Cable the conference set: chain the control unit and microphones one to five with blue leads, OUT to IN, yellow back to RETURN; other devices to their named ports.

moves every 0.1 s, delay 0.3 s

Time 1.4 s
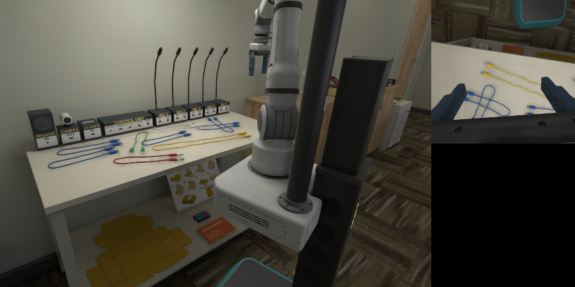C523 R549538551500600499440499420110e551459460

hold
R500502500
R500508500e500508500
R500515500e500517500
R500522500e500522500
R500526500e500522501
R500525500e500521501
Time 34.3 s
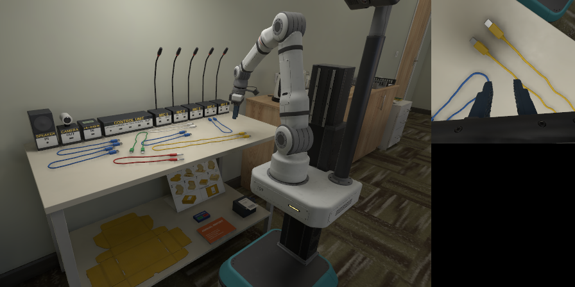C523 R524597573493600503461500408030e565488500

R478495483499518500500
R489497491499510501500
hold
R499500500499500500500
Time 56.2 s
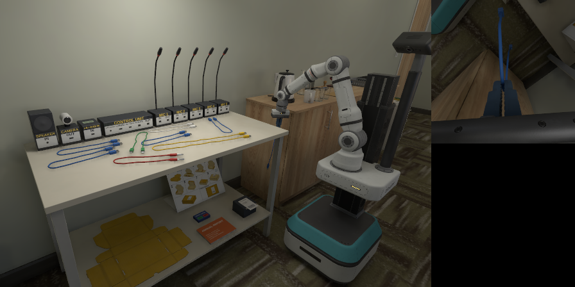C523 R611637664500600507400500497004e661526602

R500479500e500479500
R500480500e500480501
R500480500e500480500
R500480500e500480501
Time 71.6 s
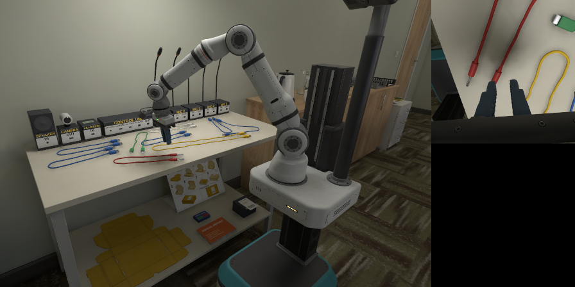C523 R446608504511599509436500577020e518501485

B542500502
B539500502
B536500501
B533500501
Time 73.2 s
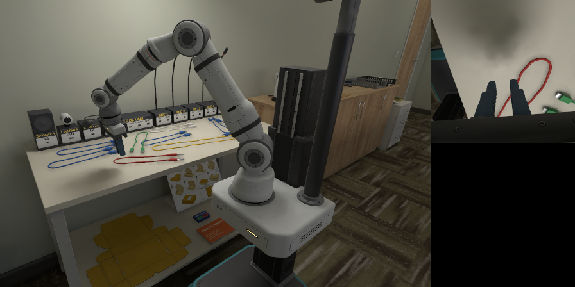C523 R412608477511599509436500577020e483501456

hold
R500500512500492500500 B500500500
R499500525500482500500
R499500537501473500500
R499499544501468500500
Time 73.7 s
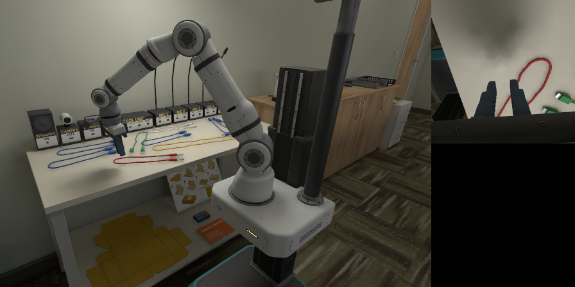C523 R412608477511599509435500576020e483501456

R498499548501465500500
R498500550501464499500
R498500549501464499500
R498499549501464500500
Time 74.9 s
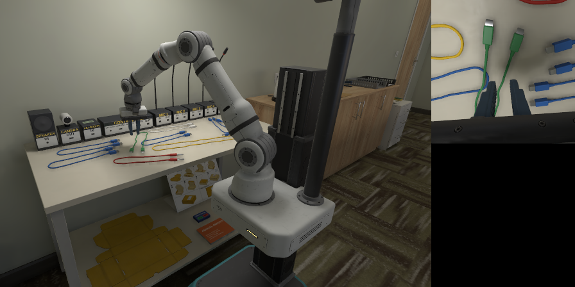C523 R409608539490599512423500436020e483510483

R498500549501463500500
R498500548501464500500
R498502547501465501500
R499505545501467501500
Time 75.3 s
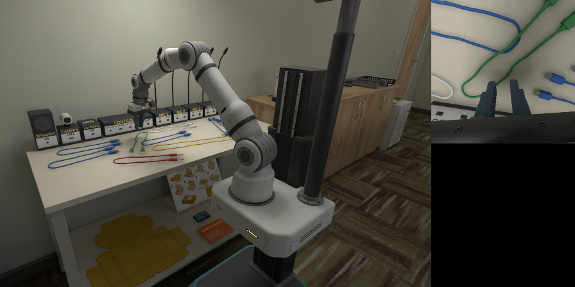C523 R407608560484599505467499406020e481520497

R499511533501476500500
R499515518501486500500
R499509507
hold
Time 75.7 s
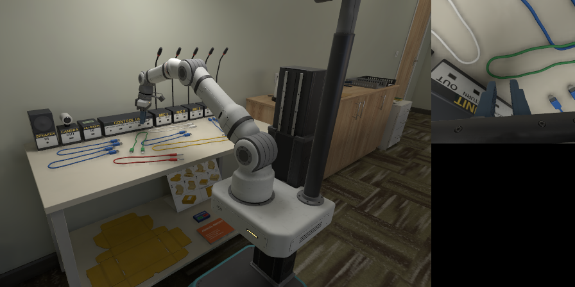C523 R407609577483599498509499400020e478539511

R499500500500500500500
hold
R500500500
hold
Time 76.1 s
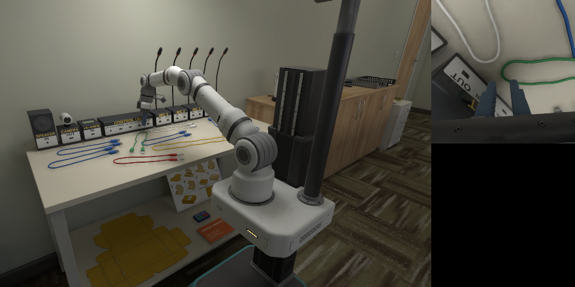C523 R406613580483599497517500401020e477542513

hold
R500502500500503500503
R500505499500507500500
R499507499500509501500
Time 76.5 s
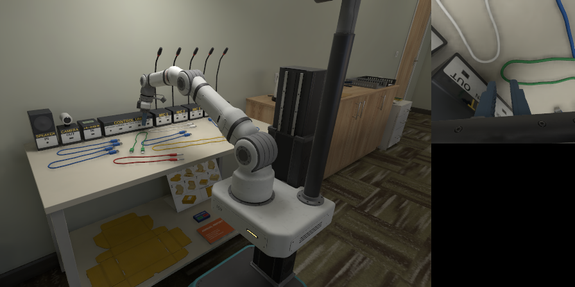C523 R406613580483599497517500401020e477542513

R499508499500510501500
R500508500500511500500
R500508499500510500500
R500510499500509500500
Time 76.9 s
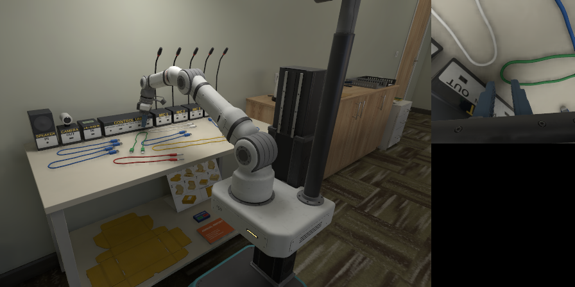C523 R406616580482598499505500400023e477541512

R501512500500507500500
R500514500500504500500
R500514500
R500509500
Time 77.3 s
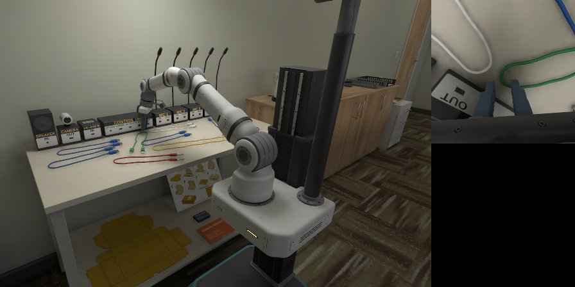C523 R406620580482598501491500400023e477540512

hold
hold
hold
R500500500500500500477
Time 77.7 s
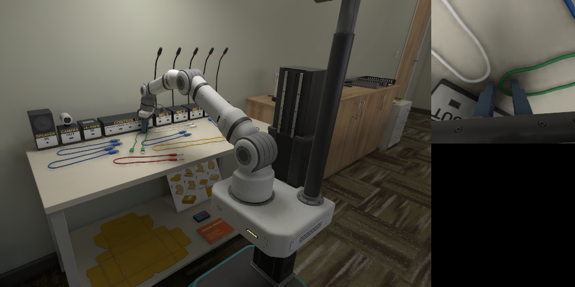C523 R406624580482598501490500400023e476542512

hold
hold
hold
hold
hold
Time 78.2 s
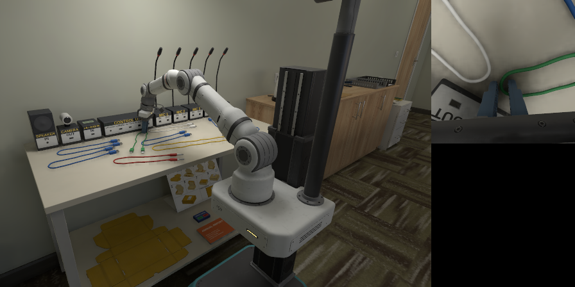C523 R406624580482598501490500400006e476542512

R500498500
R500488498500501500500
R501476495
R502464490500503500500
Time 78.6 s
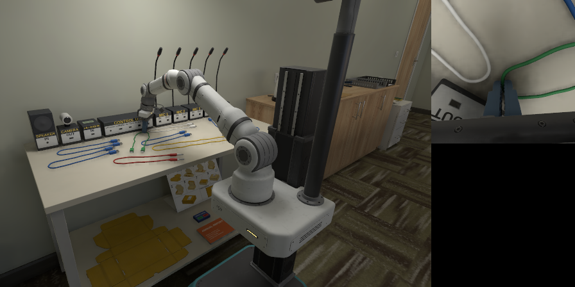C523 R406623580482598501490500401004e477541512

R503457487500505499500
R503453484500505499500
R503453482500505500500
R503455480500505500500
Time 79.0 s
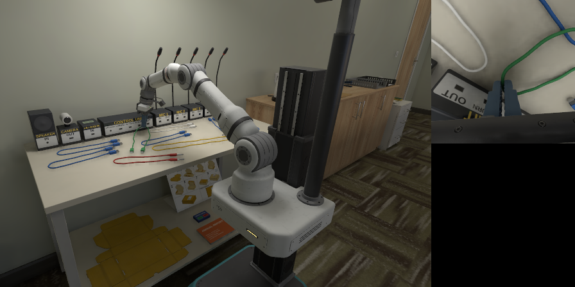C523 R407607576483598503485500401004e479533508

R503456478500505500500
R503458475500505500500
R504460471499506500500
R504462468499506500500
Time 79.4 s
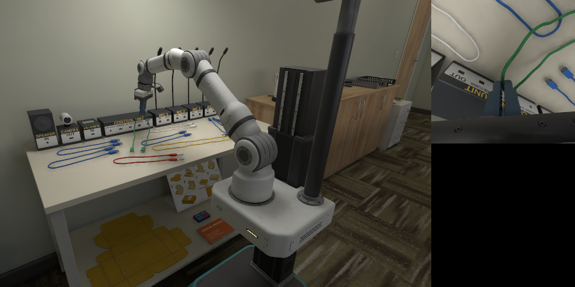C523 R408588567483598505477501403004e483520499

R504465466500505500500
R505469462500504500500
R504472459499504500500
R504476457499504499500
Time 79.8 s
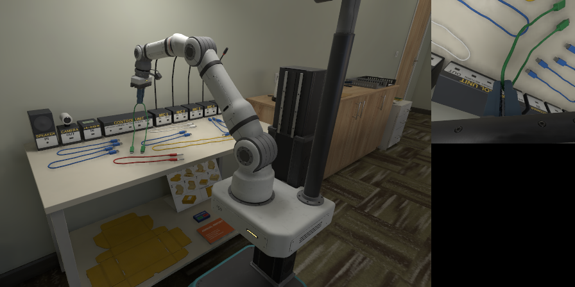C523 R410574555483598506470500405004e489508488

R503480456500503499500
R502485454500503500500
R501488452
R500492451499501500500
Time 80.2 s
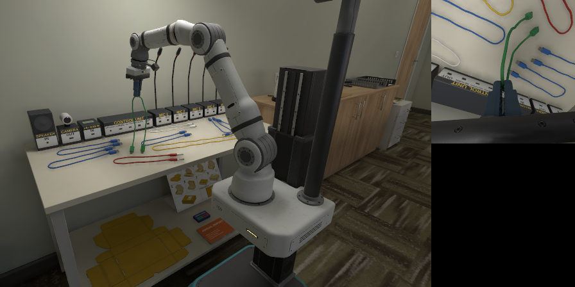C523 R412563536484598507465501406004e496499476

R500496451499501500500
R499500451
R499502451
R498506451500501500500
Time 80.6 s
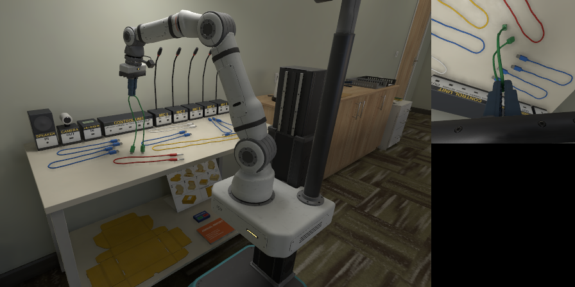C523 R413560516484598507462500407004e503493464

R497510452
R496514453
R496518455
R495523457499500500500
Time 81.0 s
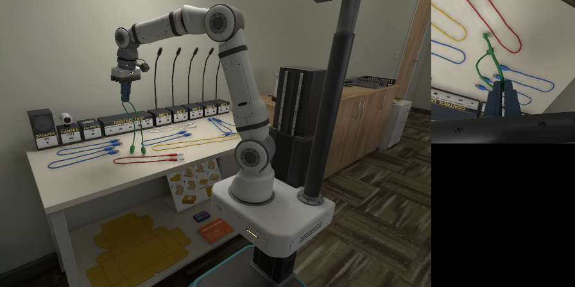C523 R413563492484598508461501408004e508489456

R494526459
R494529461
R494532463
R494535466
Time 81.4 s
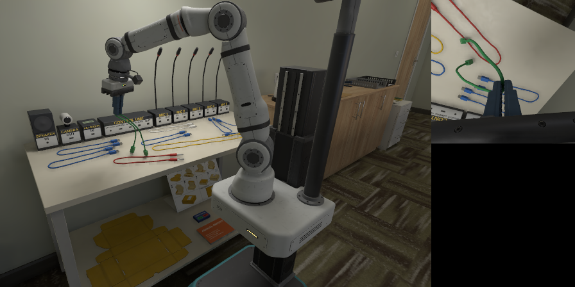C523 R411572476484598507461501408004e508489451

R495538469
R496540472
R496542476
R496543480
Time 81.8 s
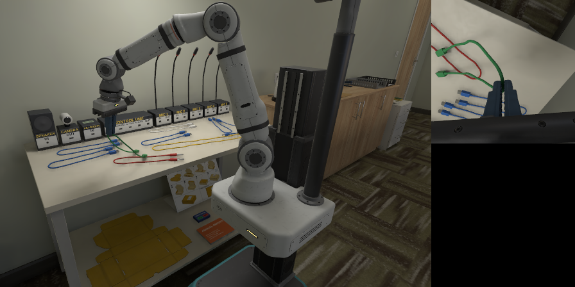C523 R409589459484598507461501408004e503490448

R497545482
R498546485
R498545487
R499537491
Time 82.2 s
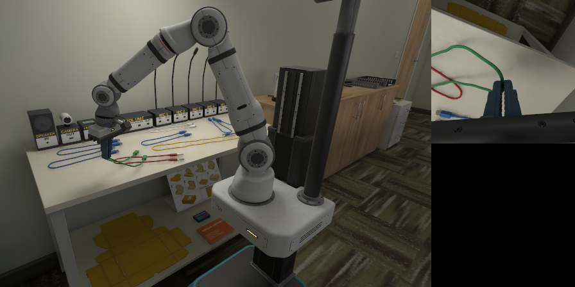C523 R408608450484598507461500408004e494494445

R499526495
R500513498
hold
hold
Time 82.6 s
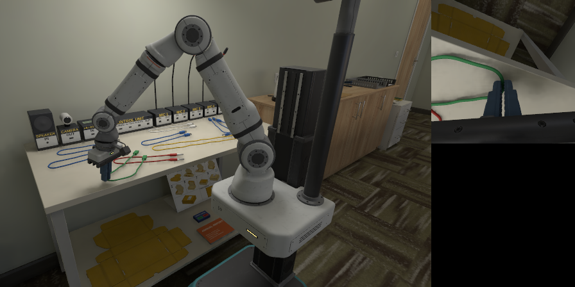C523 R407622447484598507461500408004e484499444

hold
R500500500500500500516
hold
hold
hold
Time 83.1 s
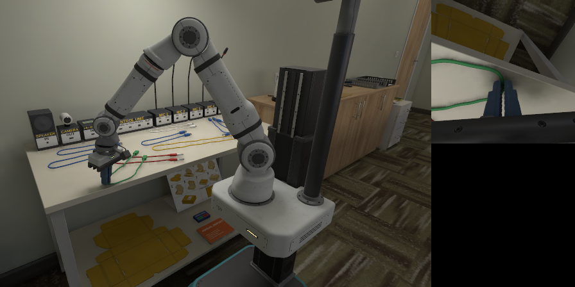C523 R408623447484598507461500408004e484500444

hold
hold
R500498500
R501491500
R503483499
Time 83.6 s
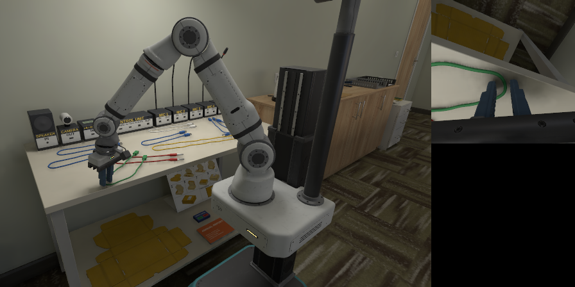C523 R408623447484598507461500408020e484500444

R505474498
R505470498
R504474498
R503483499
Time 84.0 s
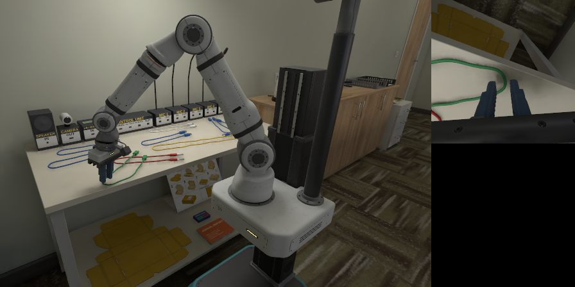C523 R409616446484598507461500408020e488497444

R501491499
R500497500
hold
hold
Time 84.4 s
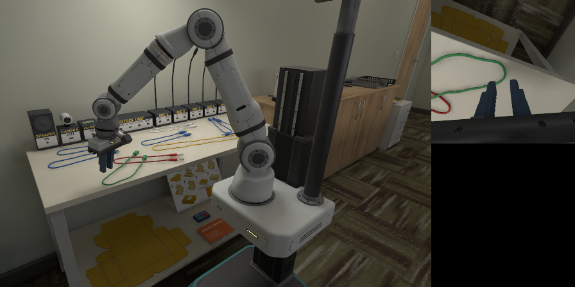C523 R410608446484598507461500408020e494494443

R501500513500501500500
R501500528500503500500
R502499542500504500500
R503499550500504500500
R503500554500505500500
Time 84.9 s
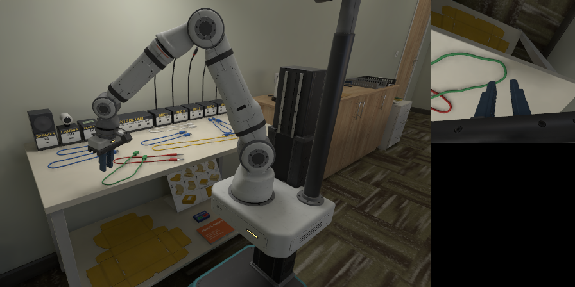C523 R410608450484598507460500408020e494494445

R502500555500505500500
R503500555501505500500
R503500555501505500500
R503500555500506500500
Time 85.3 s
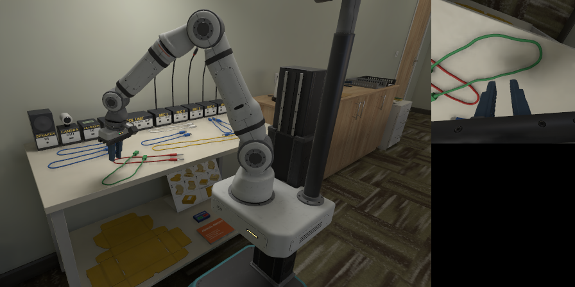C523 R410608474484598508453500412020e493495454

R502499555500506500500
R503500555501505500500
R503500555501505500500
R503500555501505500500
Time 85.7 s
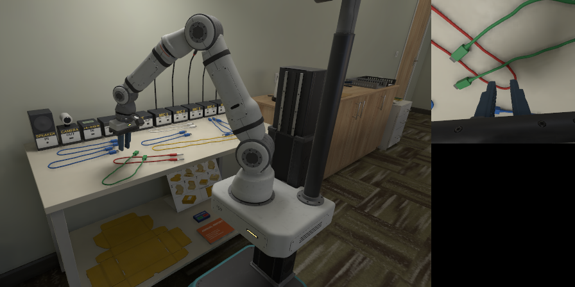C523 R411608498485599509446499416020e491497463

R503499555500505500500
R503499554500505500500
R503500555501505500500
R502500555501505500500
